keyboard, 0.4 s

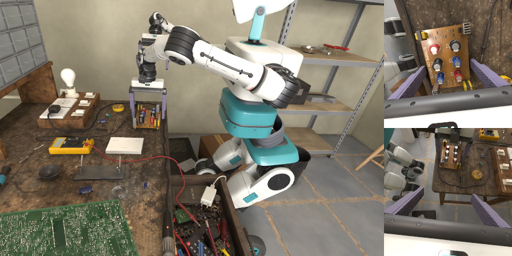R -172 319 1128, 4 79 -61, -100 0 -6, 128. L -155 468 869, 0 100 0, -100 0 -8, 120. Base. Camera 486, 5 51 86, 100 -9 0

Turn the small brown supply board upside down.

L> x20
